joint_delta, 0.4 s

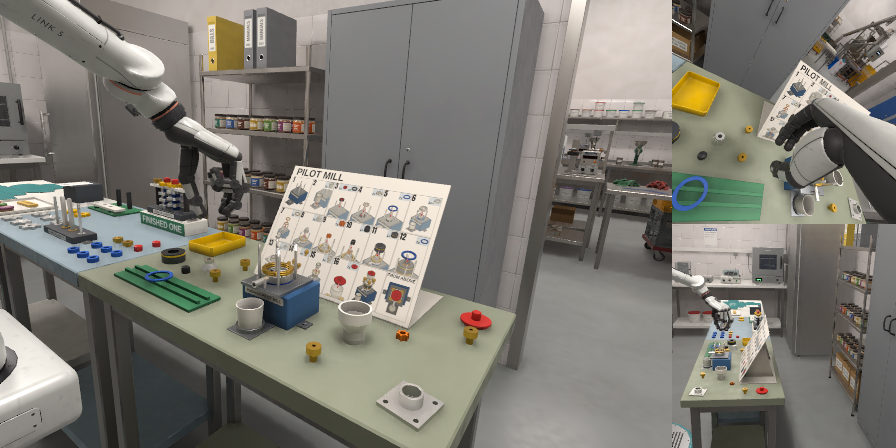R joints -12 -16 130 -43 42 38, 522 44 188, 1 -3 -100, 96 -29 2, 30, tips 22 41 177, 33 92 178, 9 92 178, -14 57 94, -30 56 84. Torso joints 514. Base. Camera 3 -631 371, 80 55 -25, 57 -82 5

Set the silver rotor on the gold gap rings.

R499550489661380306500t500500500i500500500m500500500r500500500l501500499 B500500500
